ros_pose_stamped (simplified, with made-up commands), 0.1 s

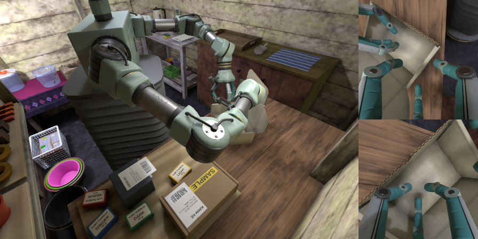R 481 -206 866, -6 31 -95, 97 24 2, 31, tips 0 -24 147, 20 12 146, -20 12 146. L 501 -74 909, -2 -41 -91, -84 50 -21, 74, tips 0 45 147, 39 -22 146, -39 -22 147. Base. Camera 203 -729 1435, 6 73 -68, 99 -15 -6
right_pose: {position: {x: 0.4806, y: -0.2064, z: 0.8659}, orientation: {x: -0.607, y: -0.778, z: -0.106, w: 0.120}}
right_gripper: {position: 0.0313}
right_thumb: {thumb_x: 0.0000, thumb_y: -0.0238, thumb_z: 0.1466}
right_index: {index_x: 0.0205, index_y: 0.0117, index_z: 0.1462}
right_middle: {middle_x: -0.0205, middle_y: 0.0117, middle_z: 0.1462}
left_pose: {position: {x: 0.5006, y: -0.0737, z: 0.9092}, orientation: {x: 0.464, y: -0.860, z: 0.180, w: 0.111}}
left_gripper: {position: 0.0739}
left_thumb: {thumb_x: 0.0000, thumb_y: 0.0450, thumb_z: 0.1469}
left_index: {index_x: 0.0391, index_y: -0.0223, index_z: 0.1465}
left_middle: {middle_x: -0.0388, middle_y: -0.0224, middle_z: 0.1468}
base: {forward: 0.0000, left: 0.0000, turn_left: 0.000}

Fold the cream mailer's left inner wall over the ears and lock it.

right_pose: {position: {x: 0.4779, y: -0.2134, z: 0.8655}, orientation: {x: -0.530, y: -0.841, z: -0.082, w: 0.070}}
right_gripper: {position: 0.0376}
right_thumb: {thumb_x: 0.0000, thumb_y: -0.0274, thumb_z: 0.1466}
right_index: {index_x: 0.0232, index_y: 0.0131, index_z: 0.1462}
right_middle: {middle_x: -0.0239, middle_y: 0.0134, middle_z: 0.1462}
left_pose: {position: {x: 0.5005, y: -0.0784, z: 0.9140}, orientation: {x: 0.471, y: -0.874, z: 0.104, w: 0.061}}
left_gripper: {position: 0.0746}
left_thumb: {thumb_x: 0.0000, thumb_y: 0.0449, thumb_z: 0.1469}
left_index: {index_x: 0.0395, index_y: -0.0224, index_z: 0.1465}
left_middle: {middle_x: -0.0388, middle_y: -0.0222, middle_z: 0.1469}
